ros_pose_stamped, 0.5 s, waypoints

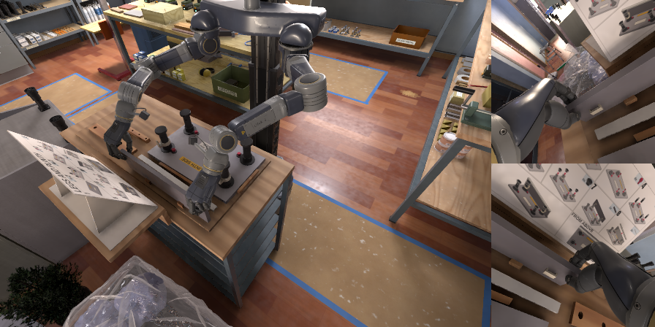R 662 -234 959, 6 -1 -100, 99 -13 6, 9, tips 15 34 124, 23 59 125, 6 59 125, -10 41 58, -21 40 53. L 715 167 959, 6 -1 -100, -99 13 -6, 9, tips 15 -35 124, 23 -59 125, 6 -59 125, -10 -41 58, -21 -40 52. Base. Camera 985 506 1605, -57 -35 -75, -48 88 -4
right_pose: {position: {x: 0.6623, y: -0.2341, z: 0.9587}, orientation: {x: 0.752, y: 0.659, z: 0.020, w: 0.023}}
right_gripper: {position: 0.0094}
right_thumb: {thumb_x: 0.0152, thumb_y: 0.0344, thumb_z: 0.1242}
right_index: {index_x: 0.0235, index_y: 0.0588, index_z: 0.1254}
right_middle: {middle_x: 0.0061, middle_y: 0.0590, middle_z: 0.1253}
right_ring: {ring_x: -0.0097, ring_y: 0.0409, ring_z: 0.0578}
right_little: {little_x: -0.0215, little_y: 0.0404, little_z: 0.0527}
left_pose: {position: {x: 0.7146, y: 0.1673, z: 0.9594}, orientation: {x: -0.660, y: 0.751, z: -0.021, w: 0.019}}
left_gripper: {position: 0.0094}
left_thumb: {thumb_x: 0.0153, thumb_y: -0.0347, thumb_z: 0.1242}
left_index: {index_x: 0.0233, index_y: -0.0591, index_z: 0.1253}
left_middle: {middle_x: 0.0060, middle_y: -0.0592, middle_z: 0.1249}
left_ring: {ring_x: -0.0096, ring_y: -0.0412, ring_z: 0.0576}
left_little: {little_x: -0.0214, little_y: -0.0404, little_z: 0.0522}
base: {forward: 0.0000, left: 0.0000, turn_left: 0.000}

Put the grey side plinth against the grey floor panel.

right_pose: {position: {x: 0.6415, y: -0.2314, z: 1.0011}, orientation: {x: 0.752, y: 0.658, z: 0.021, w: 0.024}}
right_gripper: {position: 0.0000}
right_thumb: {thumb_x: 0.0174, thumb_y: 0.0549, thumb_z: 0.1161}
right_index: {index_x: 0.0216, index_y: 0.0480, index_z: 0.1214}
right_middle: {middle_x: 0.0055, middle_y: 0.0482, middle_z: 0.1203}
right_ring: {ring_x: -0.0102, ring_y: 0.0426, ring_z: 0.0557}
right_little: {little_x: -0.0215, little_y: 0.0414, little_z: 0.0509}
left_pose: {position: {x: 0.6936, y: 0.1701, z: 1.0010}, orientation: {x: -0.660, y: 0.751, z: -0.021, w: 0.020}}
left_gripper: {position: 0.0000}
left_thumb: {thumb_x: 0.0174, thumb_y: -0.0561, thumb_z: 0.1165}
left_index: {index_x: 0.0217, index_y: -0.0486, index_z: 0.1215}
left_middle: {middle_x: 0.0055, middle_y: -0.0494, middle_z: 0.1201}
left_ring: {ring_x: -0.0106, ring_y: -0.0422, ring_z: 0.0564}
left_little: {little_x: -0.0211, little_y: -0.0407, little_z: 0.0516}
